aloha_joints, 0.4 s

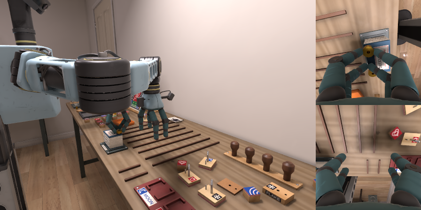R joints 73 72 -72 124 -93 94 -39, 392 -272 127, -1 1 -100, 0 -100 -1, 94, tips 19 -55 131, 19 55 131, -19 55 131, -19 -55 131. L joints 91 5 -99 104 -91 82 -93, 333 -67 84, 0 1 -100, -98 19 0, 18, tips 18 17 131, 19 -17 130, -19 -8 128, -19 6 127. Torso joints 710. Base. Camera 90 -822 357, 50 84 -22, 85 -52 -4
[1.594, 0.094, -1.720, 1.807, -1.583, 1.428, -1.625, 0.16, 0.018, 0.017, 0.131, 0.019, -0.017, 0.130, -0.019, -0.008, 0.128, -0.019, 0.006, 0.127, 1.278, 1.262, -1.255, 2.164, -1.618, 1.649, -0.680, 0.84, 0.019, -0.055, 0.131, 0.019, 0.055, 0.131, -0.019, 0.055, 0.131, -0.019, -0.055, 0.131, 0.710, 0.000, 0.000, 0.000]

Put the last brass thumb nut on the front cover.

[1.589, 0.047, -1.717, 1.715, -1.578, 1.431, -2.734, 0.03, 0.018, 0.009, 0.129, 0.019, -0.005, 0.126, -0.019, -0.007, 0.126, -0.019, 0.005, 0.127, 1.278, 1.262, -1.255, 2.164, -1.618, 1.649, -0.681, 0.85, 0.019, -0.055, 0.131, 0.019, 0.056, 0.131, -0.019, 0.056, 0.131, -0.019, -0.055, 0.131, 0.710, 0.000, 0.000, 0.000]
